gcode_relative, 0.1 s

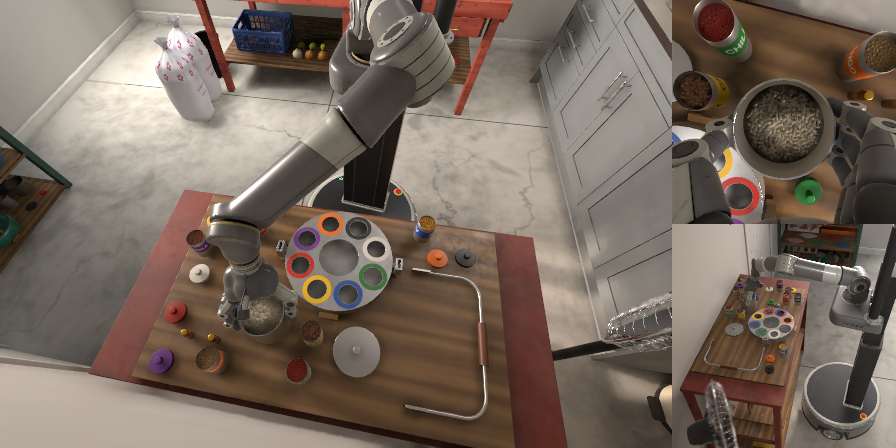R 753 -83 102, 30 9 -95, 29 -96 0, 106, tips 0 -66 176, 30 57 178, 0 63 178, -30 58 178. Base. Camera 872 148 834, -48 -16 -87, -29 96 -2

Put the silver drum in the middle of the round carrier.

G91 G1 X0.0 Y0.0 Z0.0 A0.0 B0.0 C0.0 S98.6
M100 (thumb) 0.0 12.1 1.0
M100 (index) 0.0 -5.6 -0.2
M100 (middle) 0.0 -4.8 -0.1
M100 (ring) 0.0 -6.3 -0.1
